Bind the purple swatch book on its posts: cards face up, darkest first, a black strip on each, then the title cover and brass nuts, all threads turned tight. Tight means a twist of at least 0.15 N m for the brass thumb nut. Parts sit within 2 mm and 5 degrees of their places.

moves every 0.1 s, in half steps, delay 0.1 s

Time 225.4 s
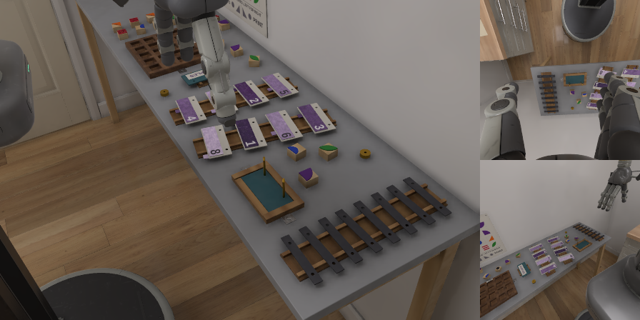C541 R484584389500600500463500593152t500408676i530590678m500590678r470590678e392482405

hold
Ri500503499r500503499
Ri500513494r500513494
Ri500520490r500520490
Ri500528483r500528483
Ri500522485r500522485
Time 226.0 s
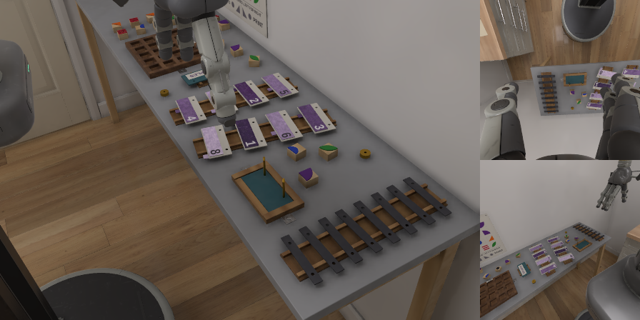C541 R484584389500600500463500593152t500408676i530610669m500590678r470610669e392482405

Ri500512491r500512491
Ri500506494r500506494
hold
Rt500501500m500499500
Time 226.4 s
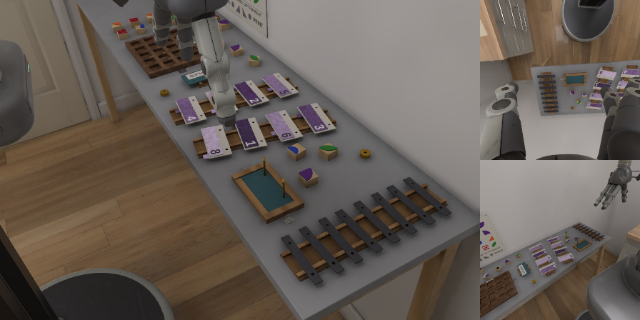C541 R484584389500600500463500593152t500407676i530621660m500590678r470621660e392482405

R500508512t500505500m500495500
R504522530
R508538551500502500500t500504500m500496500
R513550567t500504500m500496500
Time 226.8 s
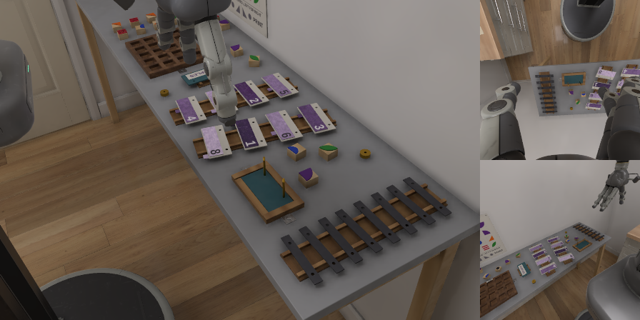C541 R485588395500600500464500593149t500412676i530619662m500585678r470619662e394483405

R514558577501504498500t500504500
R514562581t500502501i500505496m500496501r500505496
R513562583501502498500t500502499i500506495m500499499r500506495
R513562583501502498500t500501500i500505496m500497500r500505496
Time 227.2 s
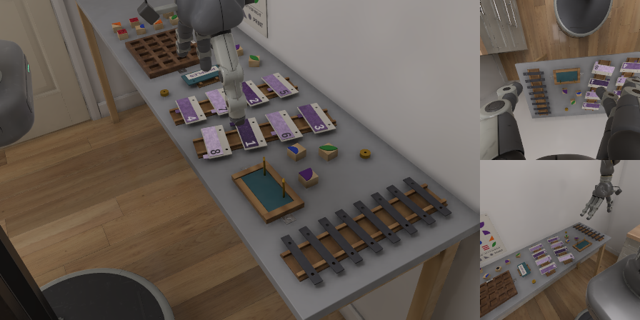C541 R488602413500600500466500594142t500415677i530621660m500581679r470621660e402485404

R512562580501504498500t500505501i500499500m500492502r500499500
R514560581t500500499i500501499m500502500r500501499
R514560581502502497500t500500499i500503497m500503499r500503497
R513562583504502498500t500498499i500505496r500505496
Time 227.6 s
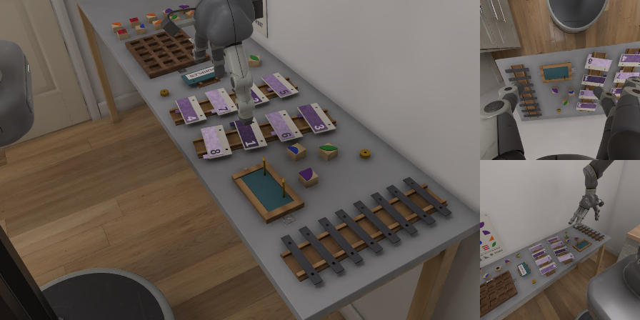C541 R492616431501600501469500595138t500418676i530621661m500579679r470621661e414490404

R511562582503502499500i500505496r500505496
R514562581501504498500
R515562580i500501499r500501499
R512562580501502498500i500501499r500501499
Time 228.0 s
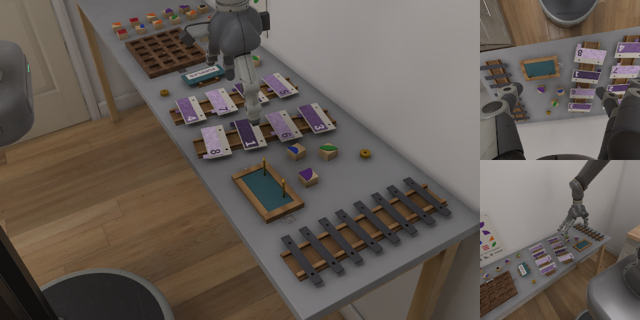C541 R495630449501600501471499596142t500416676i530624658m500581678r470624658e428498410

R512562580501504498500
R512566576i500502498r500502498
R511570573502502497500e554550538
R511574570502502497500e551552540
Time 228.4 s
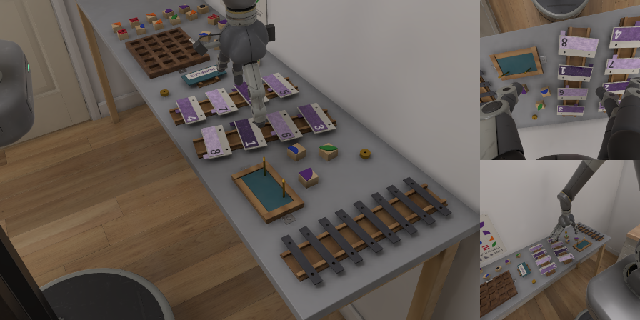C541 R498645466502600501473499596142t500416676i530623659m500581678r470623659e441508419

R510578563502502497500
R510582552501502498500
R506574533501502498500
R504562514
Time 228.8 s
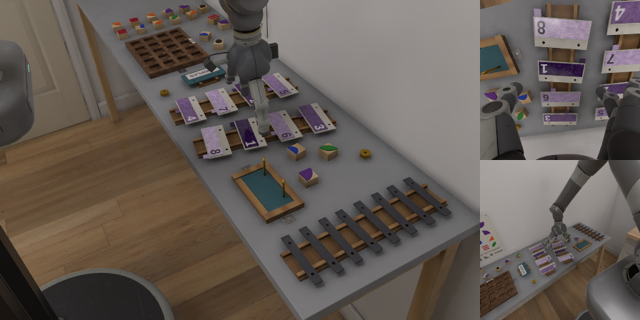C541 R500662478502600501475499597142t500416676i530623659m500581678r470623659e451521429

R502540501r500503497
R500516500503502499500
R501500498
hold
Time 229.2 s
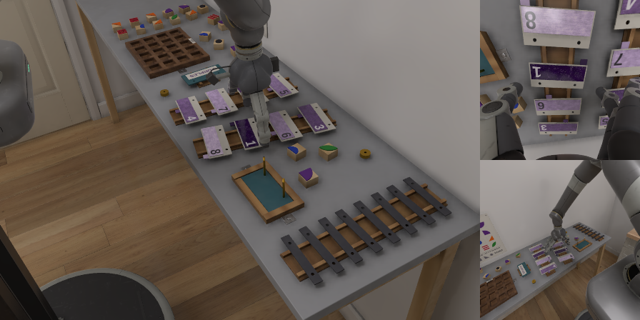C541 R500668478503600502476498597142t500416676i530623659m500581678r470622659e453524430

hold
hold
R501518498500498500500t500506500i500502498m500495500r500502498
R502534497
R502536497t500503500m500499500
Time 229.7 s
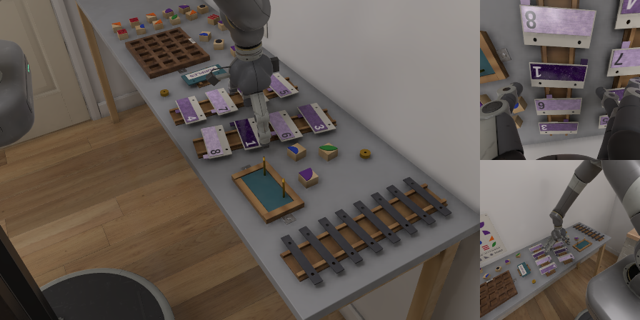C541 R500670478503600503475498597136t500419676i530622659m500578678r470622659e454526430

R503526499t500502501i500501499m500496501r500502498
R500514500t500501500i500503497m500499500r500503497
Rt500500501i500503497m500496501r500503497
Rt500504501i500500499m500491501r500500499
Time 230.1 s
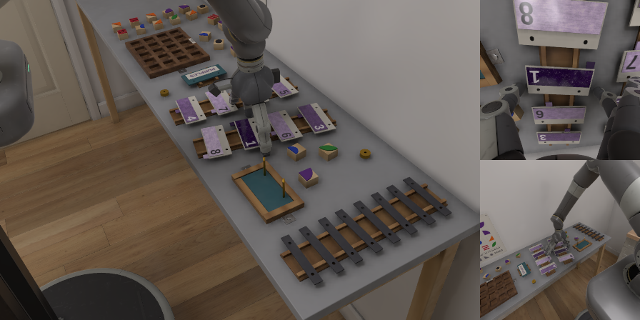C541 R500675477503600503475498597131t500421676i530621660m500575679r470621661e456529431

Rt500501500i500503497m500498500r500504496
Rt500503499m500499499
Rt500510499m500498499
Rt500510499
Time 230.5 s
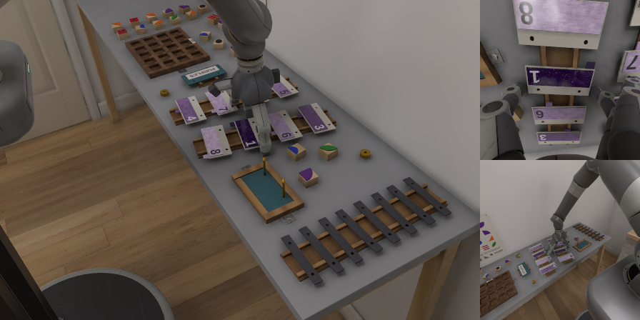C541 R500675477503600503475498597124t500424676i530619662m500571679r470619662e456529431

Rm500496500
Rt500498500m500495500
Rt500504502i500502498m500482502r500502498
Rt500512502i500498502m500472501r500498502
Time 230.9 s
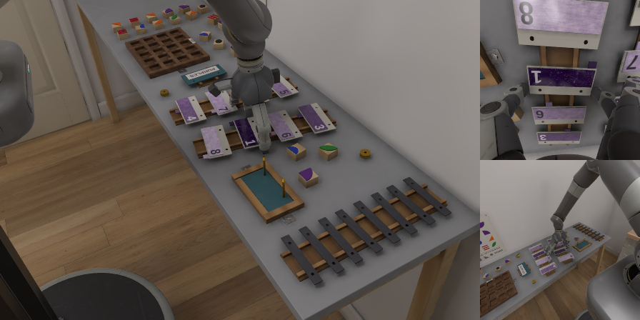C541 R500675477503600503475498597117t500429676i530620661m500569678r470620661e456529431

Rt500518502i500494505m500472500r500494504
R500498500t500521501i500493505m500472499r500493505
R500486500t500523501i500493505m500472499r500494505
R498470499i500495504r500492505
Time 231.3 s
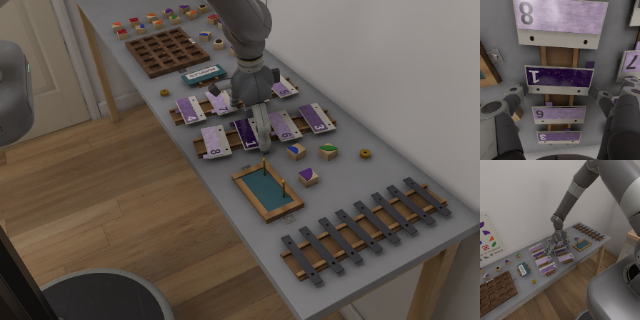C541 R500674477503600502475498597114t500428676i530613667m500565679r470613667e455528431

R499448497500498500500t500520501i500494504r500492505
R500434491500494500500t500519501i500495503m500473499r500493504
R504430465499492502500t500518501i500498501m500474499r500493504
R504440440499488502500m500475500r500494503
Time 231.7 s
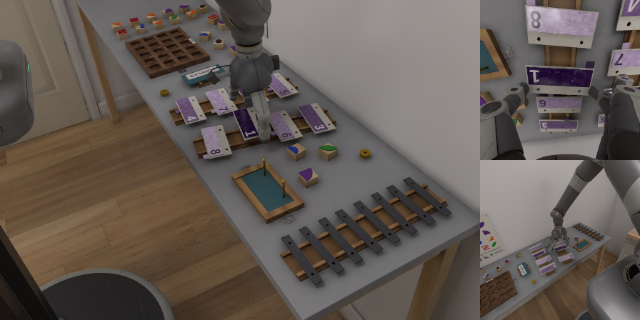C541 R500662476503600503472498596113t500429676i530603673m500565679r470604672e450519426

R506462416499488502500t500517501m500476500r500495503
R505486406500488504500m500477500r500496502
R507498403500488504500r500497501
R507502403499488502500t500520501m500471499
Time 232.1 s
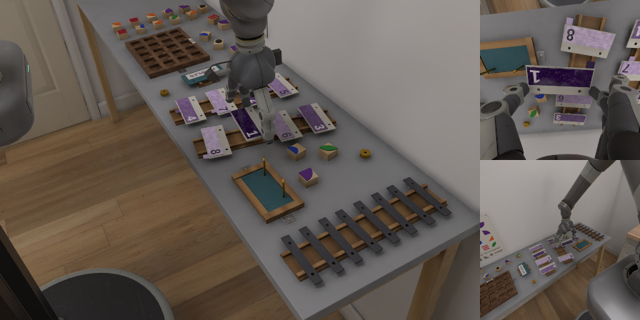C541 R501655457501600502463498593114t500429676i530602674m500566678r470598675e446515412

R507502403499488502500m500470499r500498500
R506504404499490502500t500521501r500498501
R506508412499490502500
R506512425497492501500e496510454
